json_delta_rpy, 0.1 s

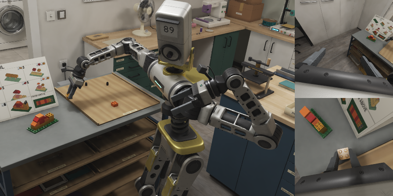R 445 -467 100, 41 4 -91, 9 -100 0, 31. L 202 344 453, 80 -30 -52, -42 -90 -13, 110. Base. Camera 663 1190 985, -34 -81 -47, -93 35 7

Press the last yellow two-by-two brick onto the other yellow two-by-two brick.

{"right": {"position": {"x": 16.4, "y": 12.6, "z": 1.1}, "rotation": {"roll": 0.0, "pitch": -0.1, "yaw": 3.7}, "grip": 0.01}}
